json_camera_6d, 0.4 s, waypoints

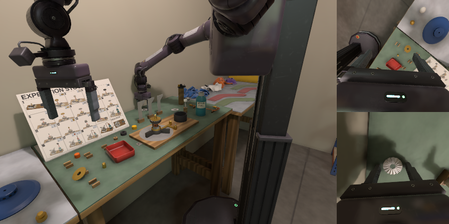R -177 -26 1245, 3 93 36, 93 11 -36, 67. L -236 7 427, 4 93 36, -98 -4 20, 110. Base. Camera 434, -4 -93 -36
{"right": {"position": [-0.177, -0.026, 1.245], "rotation": [0.370, -0.351, 0.860, 0.929, 0.107, -0.356], "gripper": 0.067}, "left": {"position": [-0.236, 0.007, 0.427], "rotation": [-0.199, 0.363, -0.910, -0.979, -0.037, 0.199], "gripper": 0.110}, "base": [0.000, 0.000, 0.000]}

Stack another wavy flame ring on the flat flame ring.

{"right": {"position": [-0.177, -0.024, 1.246], "rotation": [0.370, -0.351, 0.860, 0.929, 0.107, -0.355], "gripper": 0.027}, "left": {"position": [-0.236, 0.008, 0.427], "rotation": [-0.197, 0.366, -0.909, -0.980, -0.038, 0.197], "gripper": 0.110}, "base": [0.000, 0.000, -0.001]}
